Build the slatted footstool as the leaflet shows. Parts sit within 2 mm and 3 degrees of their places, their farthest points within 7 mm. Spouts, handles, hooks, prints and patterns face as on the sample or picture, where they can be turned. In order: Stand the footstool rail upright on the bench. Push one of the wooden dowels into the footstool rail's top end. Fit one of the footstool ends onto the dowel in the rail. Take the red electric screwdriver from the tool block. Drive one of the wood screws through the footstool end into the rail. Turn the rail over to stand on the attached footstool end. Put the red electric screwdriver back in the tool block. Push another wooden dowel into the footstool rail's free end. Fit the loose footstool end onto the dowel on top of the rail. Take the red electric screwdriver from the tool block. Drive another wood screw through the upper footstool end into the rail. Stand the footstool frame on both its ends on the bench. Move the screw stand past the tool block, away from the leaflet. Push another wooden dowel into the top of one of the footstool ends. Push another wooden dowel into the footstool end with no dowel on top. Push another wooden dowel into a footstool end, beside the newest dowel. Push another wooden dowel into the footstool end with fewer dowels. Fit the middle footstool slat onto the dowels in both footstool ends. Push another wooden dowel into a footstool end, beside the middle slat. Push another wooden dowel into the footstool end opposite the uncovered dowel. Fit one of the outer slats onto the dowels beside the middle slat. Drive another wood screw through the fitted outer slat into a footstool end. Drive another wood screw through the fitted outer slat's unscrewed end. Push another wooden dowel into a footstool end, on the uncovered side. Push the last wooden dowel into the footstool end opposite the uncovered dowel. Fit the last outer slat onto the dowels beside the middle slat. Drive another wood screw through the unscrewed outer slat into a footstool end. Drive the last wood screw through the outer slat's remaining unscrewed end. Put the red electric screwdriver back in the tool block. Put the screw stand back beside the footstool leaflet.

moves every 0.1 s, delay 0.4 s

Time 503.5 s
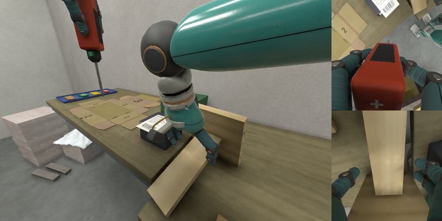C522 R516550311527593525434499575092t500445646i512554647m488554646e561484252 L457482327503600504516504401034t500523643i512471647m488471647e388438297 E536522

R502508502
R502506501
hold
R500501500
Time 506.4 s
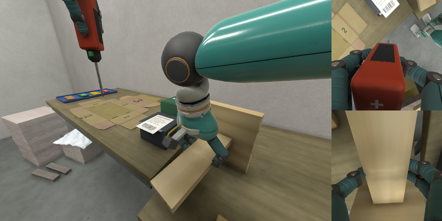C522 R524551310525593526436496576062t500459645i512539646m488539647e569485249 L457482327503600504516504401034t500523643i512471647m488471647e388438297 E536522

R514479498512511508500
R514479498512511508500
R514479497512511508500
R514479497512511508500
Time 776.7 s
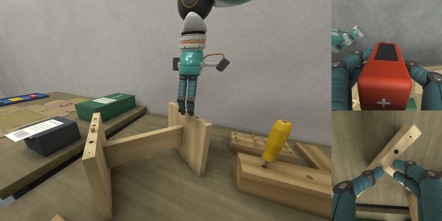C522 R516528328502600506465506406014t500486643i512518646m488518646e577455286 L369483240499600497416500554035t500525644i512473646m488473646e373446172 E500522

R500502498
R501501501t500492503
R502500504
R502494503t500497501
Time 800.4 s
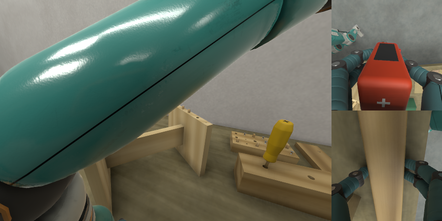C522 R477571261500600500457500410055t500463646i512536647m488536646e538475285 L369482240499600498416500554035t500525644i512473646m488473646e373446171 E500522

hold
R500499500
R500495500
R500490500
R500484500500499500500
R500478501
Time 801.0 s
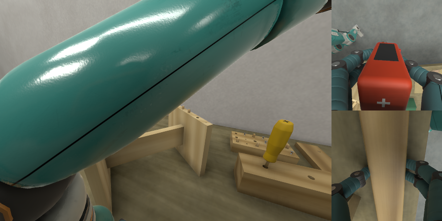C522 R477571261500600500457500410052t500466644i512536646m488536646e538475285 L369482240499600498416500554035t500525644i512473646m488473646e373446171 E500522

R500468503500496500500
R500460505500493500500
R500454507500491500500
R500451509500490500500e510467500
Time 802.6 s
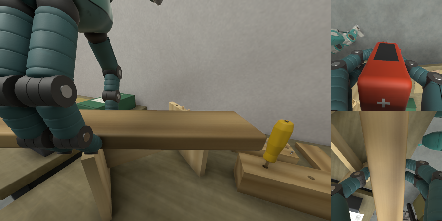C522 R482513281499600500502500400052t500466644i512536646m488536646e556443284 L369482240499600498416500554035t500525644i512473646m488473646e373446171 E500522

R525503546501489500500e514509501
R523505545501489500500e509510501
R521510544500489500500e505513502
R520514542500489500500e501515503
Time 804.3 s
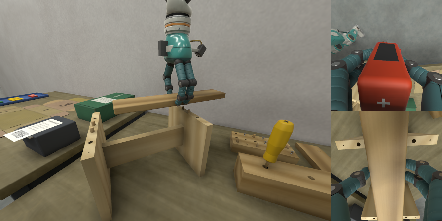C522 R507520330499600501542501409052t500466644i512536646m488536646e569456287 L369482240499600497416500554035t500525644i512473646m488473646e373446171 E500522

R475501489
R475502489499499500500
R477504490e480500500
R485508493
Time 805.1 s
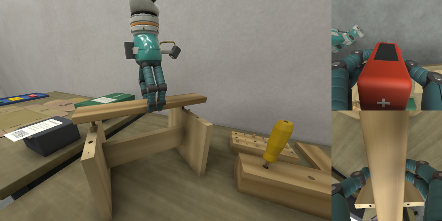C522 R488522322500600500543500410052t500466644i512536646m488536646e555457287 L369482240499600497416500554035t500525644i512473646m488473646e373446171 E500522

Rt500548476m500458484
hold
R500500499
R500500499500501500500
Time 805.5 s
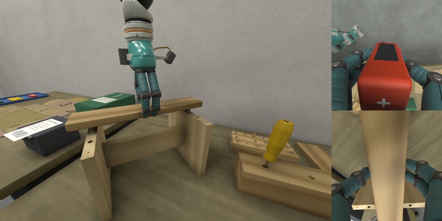C522 R486525321500600500543500410052t500466644i512536646m488536646e553458287 L369482240499600498416500554035t500525644i512473646m488473646e373446171 E500522

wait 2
R500500500
R501502500
R501503500499499500500
R501504500
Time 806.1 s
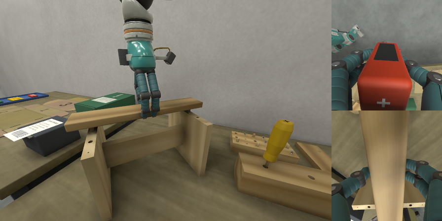C522 R486525321500600500542500409052t500466645i512536646m488536646e553458287 L369482240499600498416500554035t500525644i512473646m488473646e373446171 E500522

R500504500
R500504500
R501505500
hold
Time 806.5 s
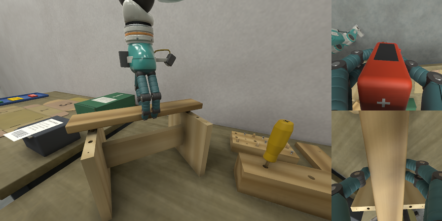C522 R486527321500600499543499410052t500466645i512536646m488536646e553459287 L369482240499600497416500554035t500525644i512473646m488473646e373446171 E500522

R500504500500500499500
hold
hold
R501506500
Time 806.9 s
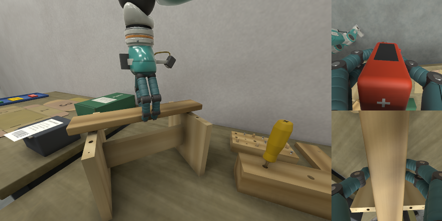C522 R486527321500600499543499410052t500466644i512536646m488536646e553460288 L369482240499600498416500554035t500525644i512473646m488473646e373446171 E500522

R501510500
R501513500
R501515500
R501515500t500548475i500459485m500459485
R501515500
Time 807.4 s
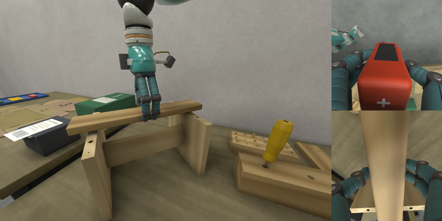C522 R486528321500600499543499410052t500466644i512536646m488536646e553460288 L369482240499600497416500554035t500525644i512473646m488473646e373446171 E500522

hold
hold
R501509499t500538485i500467491m500467491
R501505499t500514497i500488499m500488499
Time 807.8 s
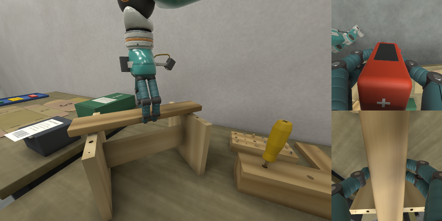C522 R486529321500600500543500410052t500466644i512536646m488536646e553461288 L369483240499600498416500554035t500525644i512473646m488473646e373446172 E500522

R501504500t500499500i500501500m500501500
R501503500t500498500i500502500m500502500
R501502500t500497500i500503500m500503500
R500499500t500498500
Ri500502500m500502500
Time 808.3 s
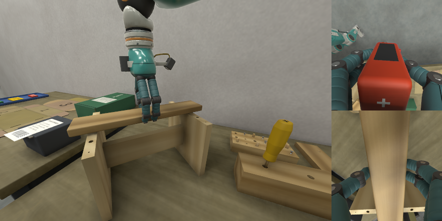C522 R486528321501600499543499410053t500466644i512537646m488536646e553461288 L369482241499600497416500554035t500525644i512473646m488473646e373446172 E500522

R500500499t500499500i500501500m500501500
Rt500497501
hold
hold
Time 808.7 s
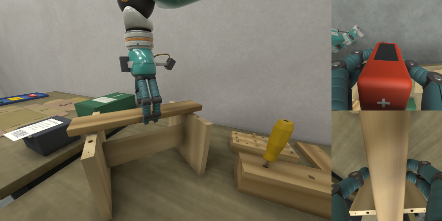C522 R486529321501600499543499410060t500463644i512540646m488540646e553461288 L369482240499600498416500554035t500525644i512473646m488473646e373446171 E500522

Lt500456473m500538484
hold
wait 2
R500498500
R500493500
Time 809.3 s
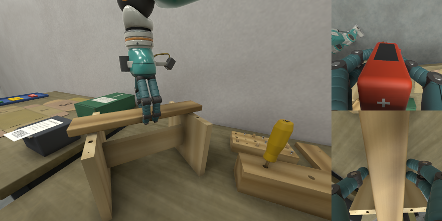C522 R486529321501600499543499410064t500460645i512540646m488540646e553461288 L369482240499600498416500554035t500525644i512473646m488473646e373446171 E500522

R500486499
R498482498
R490483491
R481487482
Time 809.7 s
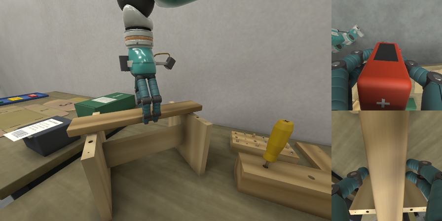C522 R486528321501600499543499410064t500459645i512540646m488540646e553461288 L369482240499600498416500554035t500525644i512473646m488473646e373446171 E500522

R472491473500500501500e483491497
R467496469e479492496
R466499468
R467502469
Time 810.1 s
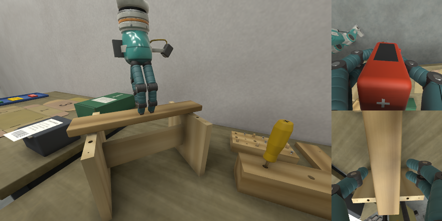C522 R484521318501600499543499410064t500459645i512540646m488540646e552457287 L369482240499600498416500554035t500525644i512473646m488473646e373446171 E500522

R475506476
R486512486
R495510494
hold
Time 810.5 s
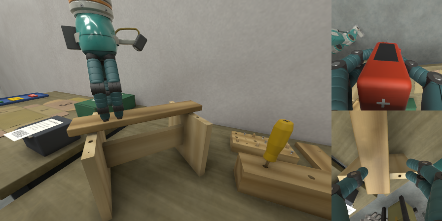C522 R471519306500600499543499410064t500459645i512540646m488540646e544454286 L369482240499600497416500554035t500525644i512473646m488473646e373446171 E500522

hold
hold
hold
hold
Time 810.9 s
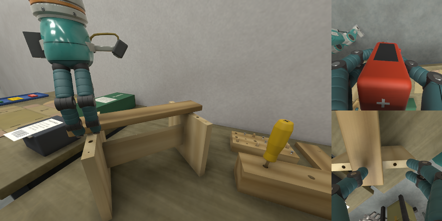C522 R464523299500600499543499410064t500459645i512540646m488540646e537456284 L369482240499600498416500554035t500525644i512473646m488473646e373446171 E500522

R500499501
hold
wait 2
R500503500
R500508500
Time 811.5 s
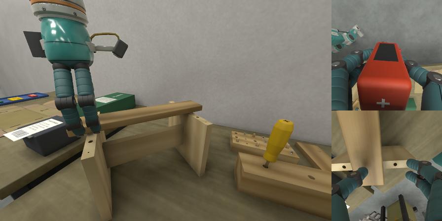C522 R464522299500600499543499410064t500459645i512540646m488540646e538456284 L369482240499600498416500554035t500525644i512473646m488473646e373446171 E500522

R500511500
R500511500
R501513499500500500500t500499501
R501515499t500498501
R501516499
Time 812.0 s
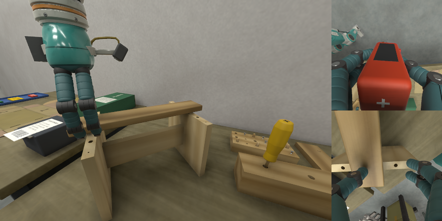C522 R464524299500600499543500410063t500460645i512540646m488540646e537457284 L369482240499600498416500554035t500525644i512473646m488473646e373446171 E500522

R501516499t500497502
R501517499
R501517499t500495503
R502517499
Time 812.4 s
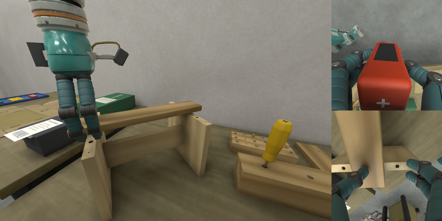C522 R463526300498600503543503410062t500461644i512540646m488540646e538458285 L369482240499600498416500554035t500525644i512473646m488473646e373446172 E500522

R502518499t500494503
Rt500493503
hold
Rt500492503
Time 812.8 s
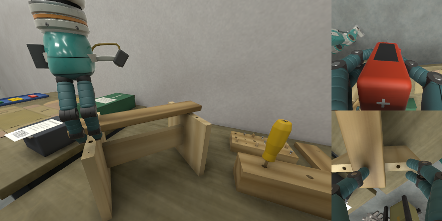C522 R463526300497600504542505410061t500462644i512540646m488540646e538458285 L369482240499600497416500554035t500525644i512473646m488473646e373446172 E500522

Rt500492503
hold
R501517500t500491503
R501514500
R501511500t500490502
R501509500
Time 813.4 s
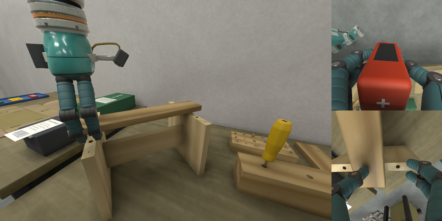C522 R463526300497600505542506410062t500461645i512540646m488540646e539458286 L369482240499600498416500554035t500525644i512473646m488473646e373446172 E500522

R501506501
R500502502t500491501
R500500502
R500499501
R502494501t500498499
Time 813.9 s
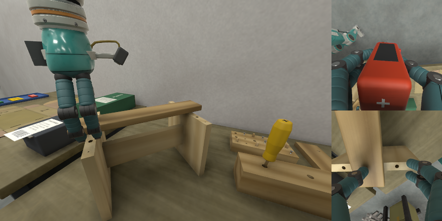C522 R464525300498600504543504410063t500460646i512540646m488540646e538457285 L369482240499600498416500554035t500525644i512473646m488473646e373446172 E500522

R505487502t500505498
R515486507t500507498
R528491513498500499500
R539496519e532496505
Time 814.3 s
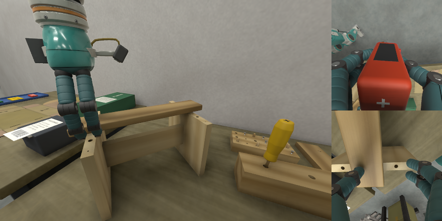C522 R464524300499600501543501410071t500452647i512540646m488540646e538458285 L369482240499600498416500554035t500525644i512473646m488473646e373446171 E500522

R545500521498500499500t500502500e537497505
R547501521e538500504
R547503521498500499500e537503502
R547501522e535501500
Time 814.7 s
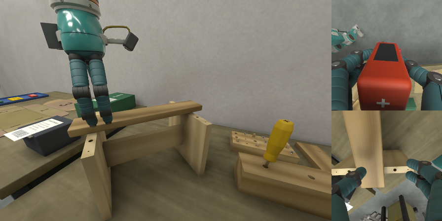C522 R470519303500600500543500410066t500457645i512540646m488540646e543455286 L369482240499600498416500554035t500525644i512473646m488473646e373446171 E500522

R547502522498500499500e533502498
R548503522e531503498
R547501522499500499500e529502496
R540506518499500499500e523504497
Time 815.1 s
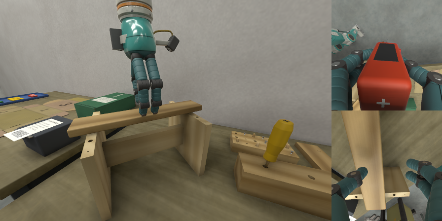C522 R490519312501600498543497410064t500459645i512540646m488540646e560455287 L369482240499600498416500554035t500525644i512473646m488473646e373446171 E500522

R528511512499500499500
R516512506
R506506503
hold
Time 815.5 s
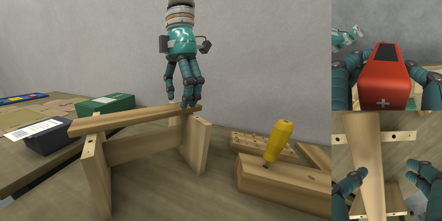C522 R508519321502600496543496410064t500459645i512540646m488540646e574456286 L369482240499600498416500554035t500525644i512473646m488473646e373446171 E500522

hold
hold
hold
hold
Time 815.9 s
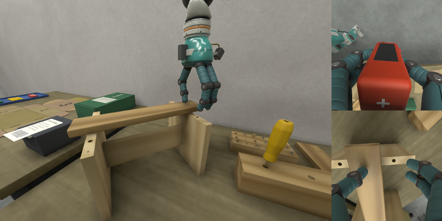C522 R519523325503600495543494410064t500459645i512540646m488540646e579458285 L369482240499600498416500554035t500525644i512473646m488473646e373446171 E500522

R500505500
R500510500
R500512499
R501515499
R501517499t500498501
R501518498
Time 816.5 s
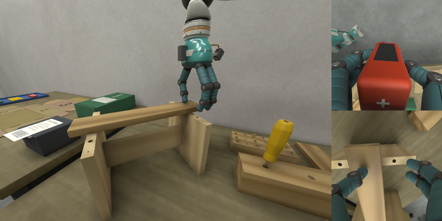C522 R519523326503600495543494410064t500459645i512540646m488540646e579458285 L369482240499600498416500554035t500525644i512473646m488473646e373446171 E500522

R501519497
R501519497t500495502
R502519497
R502520497t500493503
